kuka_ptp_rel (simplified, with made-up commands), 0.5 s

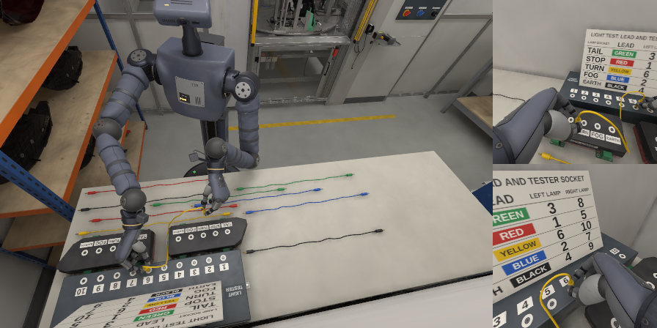R joints 74 2 -84 52 36 -47 106, 748 81 120, 25 55 -79, 91 -42 0, 0, tips 15 37 124, 16 57 125, 7 45 63, -10 43 56, -22 41 51. L joints 18 13 -12 131 -8 -102 78, 531 212 184, 49 -35 -80, -57 -82 0, 1, tips 14 -36 124, 16 -59 126, 7 -45 63, -11 -43 56, -22 -42 51. Torso joints 741. Base. Camera 836 398 908, -60 -11 -79, -26 96 6

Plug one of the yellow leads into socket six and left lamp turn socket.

R: PTP_REL {A1 -0.17, A2 -0.17, A3 -0.02, A4 -0.31, A5 -0.16, A6 0.20, A7 0.03}
R: GRIP(0.2)
R: SET_thumb({thumb_x 1.2, thumb_y 7.4, thumb_z -5.6})
R: SET_index({index_x 1.5, index_y -7.9, index_z -6.1})
L: GRIP(0.0)
